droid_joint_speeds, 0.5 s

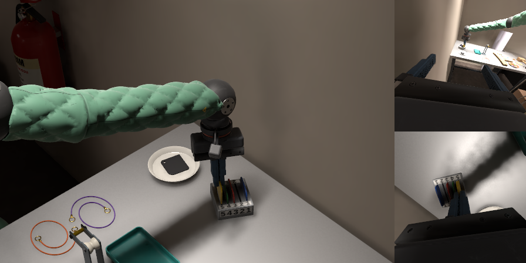R joints -2 79 -18 88 71 -74 -61, 560 -829 905, -7 -14 -99, -91 42 0, 2. L joints 9 52 -33 131 115 -33 115, 524 78 1119, 15 -99 -7, -99 -15 -1, 110. Torso joints 857. Camera -79 -1686 1962, 43 63 -65, 81 -58 -2

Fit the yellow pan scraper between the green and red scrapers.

[0.11, -0.09, -0.08, 0.00, -0.22, -0.11, 0.07, 1.00, 0.00, 0.00, 0.00, 0.00, 0.00, 0.00, 0.00, 0.00, 0.000]
